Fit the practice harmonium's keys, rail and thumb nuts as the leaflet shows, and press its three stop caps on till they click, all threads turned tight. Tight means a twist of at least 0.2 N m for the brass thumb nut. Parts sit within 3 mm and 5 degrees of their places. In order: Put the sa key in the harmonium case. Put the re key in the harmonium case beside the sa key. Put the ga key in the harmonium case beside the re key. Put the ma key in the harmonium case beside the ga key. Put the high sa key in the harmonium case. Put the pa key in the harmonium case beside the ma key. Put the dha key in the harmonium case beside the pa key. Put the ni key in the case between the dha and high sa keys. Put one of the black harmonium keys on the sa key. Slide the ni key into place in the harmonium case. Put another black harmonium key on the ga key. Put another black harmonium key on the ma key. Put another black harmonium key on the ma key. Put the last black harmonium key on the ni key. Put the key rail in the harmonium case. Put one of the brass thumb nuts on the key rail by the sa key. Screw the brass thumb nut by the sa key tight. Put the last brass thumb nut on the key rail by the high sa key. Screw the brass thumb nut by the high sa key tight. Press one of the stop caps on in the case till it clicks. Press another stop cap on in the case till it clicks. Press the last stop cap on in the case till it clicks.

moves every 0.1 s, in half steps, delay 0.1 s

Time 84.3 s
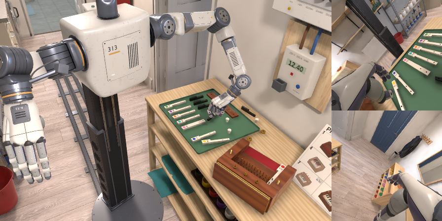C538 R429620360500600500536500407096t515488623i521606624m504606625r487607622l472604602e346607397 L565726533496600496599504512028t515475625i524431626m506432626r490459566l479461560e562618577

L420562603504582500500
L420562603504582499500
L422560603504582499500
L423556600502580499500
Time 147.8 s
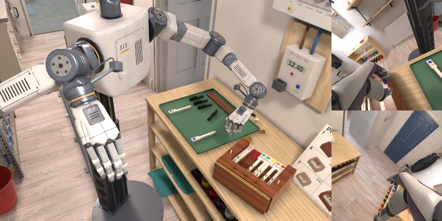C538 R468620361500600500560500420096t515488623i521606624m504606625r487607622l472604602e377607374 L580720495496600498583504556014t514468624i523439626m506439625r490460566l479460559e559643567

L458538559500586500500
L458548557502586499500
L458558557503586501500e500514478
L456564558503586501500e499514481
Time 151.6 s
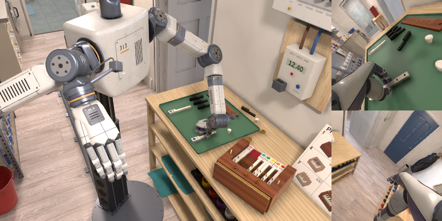C538 R468620361500600500560500420096t515488623i521606624m504606625r487607622l472604602e377607374 L556760529498600504546504411008t515466624i524444625m506443625r490460564l479460558e555655557

L500472500i499509497r500500497l501500498
L504436499500496500500l500500498
L506404493499488498500m500508496r500500497l500500498
L511384485493474494500
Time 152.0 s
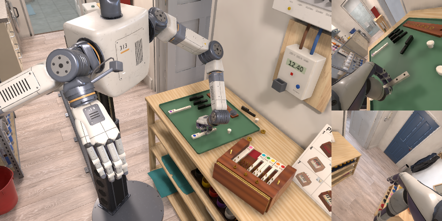C538 R468620361500600500560500420096t515488623i521606624m504606625r487607622l472604602e378607374 L556751528498600504548504412008t515466624i524444625m506443625r490460561l479460555e556652560

L516376475486458490500r500499497l500499498
L521378466478440481500
L526392460471430470500
L527422453471422458500m500508497r499499499l500499498
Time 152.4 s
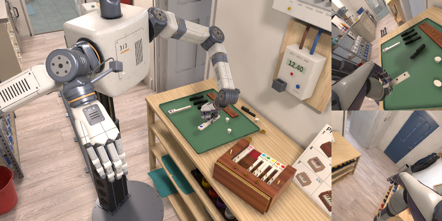C538 R468620361500600500560500420096t515488623i521606624m504606625r487607622l472604602e377607374 L560726522509599493573489433008t515466624i524444625m506443625r490459558l479459553e558640573

L528454449473420451500e488468541
L526484445479420446500
L527496442487420445500m499508496r500499499
L528504440496420450500
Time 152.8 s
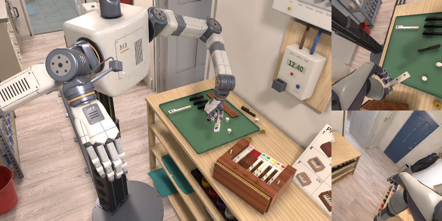C538 R468620361500600500560500420096t515488623i521606624m504606625r487607622l472604602e377607374 L567717512548587494586451484008t515466624i525444625m507443626r490459557l478458551e556633582

L531504437501418457500
L534504438506418466500
L536504437508418476500
L538502438505418490500
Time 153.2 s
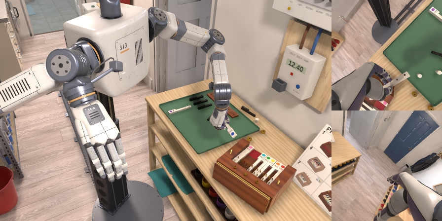C538 R468620361500600500560500420096t515488623i521606624m504606625r487607622l472604602e377607374 L574717501564570530565429527008t515466624i525444625m506443625r490458556l478458551e558642570

L542500441498418501500
L543498445488420509500
L544496447480418514500
L545496451468420517500
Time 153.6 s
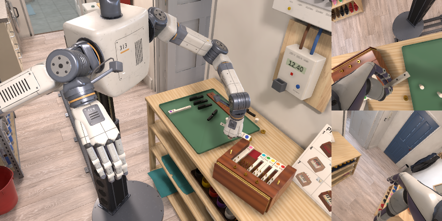C538 R468620361500600500560500420096t515488623i521606624m504606625r487607622l472604602e377607374 L582717490535573559540432561008t515466624i525444625m506443625r490458556l478458551e560648553

L544496453456420515500e495506508
L543496456447418507500
L542496458442418501500
L540500459441418492500i497510496r500499500
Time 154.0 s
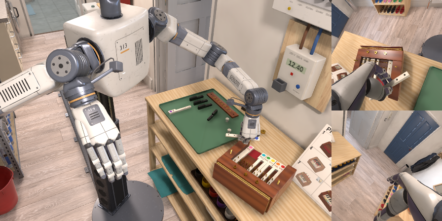C538 R468620361500600500560500420096t515488623i521606624m504606625r487607622l472604602e377607374 L589717480497591542499458591008t515466624i525444625m506443625r490458556l478458551e559650553

L536508460443418485500
L531524463454424479500
L524540463464432479500
L518550468477448485500
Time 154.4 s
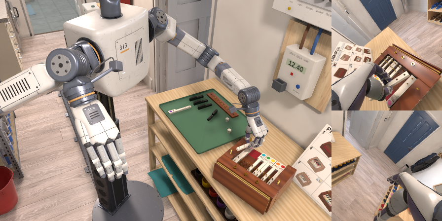C538 R468620361500600500560500420096t515488623i521606624m504606625r487607622l472604602e377607374 L597721471494600504446494584008t515466624i524444625m506443625r490457556l478458551e552657562

L512554476488464490500
L508542486495480493500
L502528495
L498514501
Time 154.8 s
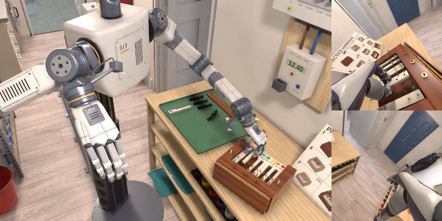C538 R468620361500600500560500420096t515488623i521606624m504606625r487607622l472604602e377607374 L600730466499600494427503569008t515466624i524444625m506443625r490457556l478458551e545666558

hold
hold
hold
hold
L502502499499500498500
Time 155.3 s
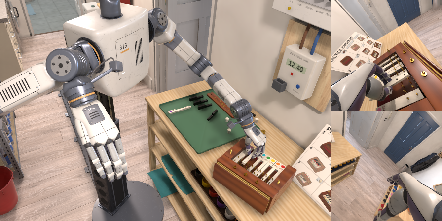C538 R468620361500600500560500420096t515488623i521606624m504606625r487607622l472604602e377607374 L599731466500600495428504569008t515466624i524444625m506443625r490457556l478458551e544667557

L502504499499502498500
L502508499
L502510499
L500510500
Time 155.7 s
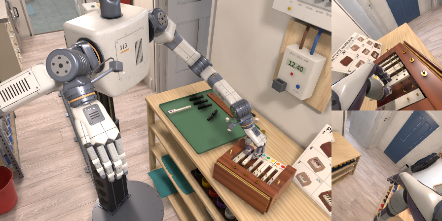C538 R468620361500600500560500420096t515488623i521606624m504606625r487607622l472604602e377607374 L600732466501600494428505570008t515466624i524444625m506443625r490457556l478458551e544667557

L499510498
L497510499
L498508501500498500500
L499508503
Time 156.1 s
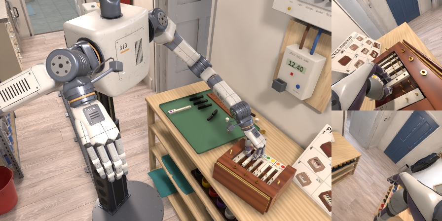C538 R468620361500600500560500420096t515488623i521606624m504606625r487607622l472604602e377607374 L600734466501600494428505570008t515466624i524444625m506443625r490457556l478458551e544668556

L500510500500498500500
L499510498500502500500
L501510497500508500500
L503506497500508500500
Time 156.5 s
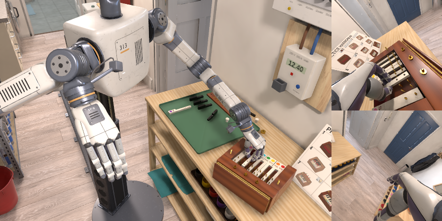C538 R468620361500600500560500420096t515488623i521606624m504606625r487607622l472604602e377607374 L600736466501600494428505569008t515466624i524444625m506443625r490457556l478458551e543669556

hold
hold
L500500500
hold
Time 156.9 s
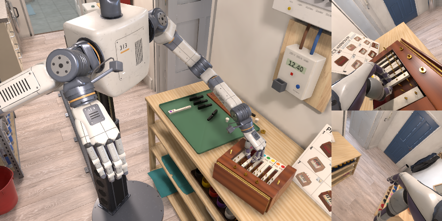C538 R468620361500600500560500420096t515488623i521606624m504606625r487607622l472604602e377607374 L600737465501600494430504572008t515466624i524444625m506443625r490457556l478458551e544668555

Lt502487496i499507497m500506497
Lt501496499i500502499m500502499
Lt500501500i500499500m500499500
Lt500502500i500498500m500498500
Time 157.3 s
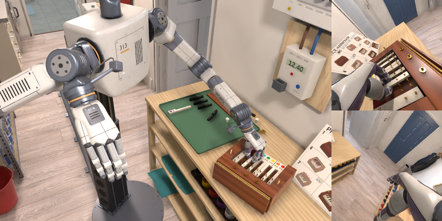C538 R468620361500600500560500420096t515488623i521606624m504606625r487607622l472604602e377607374 L600737465501600494430505572008t515467624i524444625m507443625r490457556l478458551e544668555

hold
hold
hold
Li500497500m500498500r500500501l500500501
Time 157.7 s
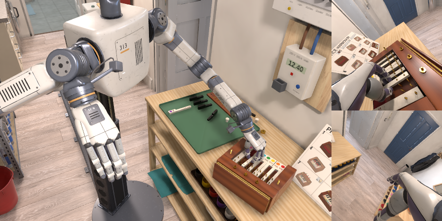C538 R468620361500600500560500420096t515488623i521606624m504606625r487607622l472604602e377607374 L600737465501600494430505572012t515469624i524442625m506441625r490457556l478458551e544668555

L500498500t500499500r500501502l500501504
L500490500r500502506l501503504
L500478500502500499500r500501504l501502505
L500456500504500500500l500500503
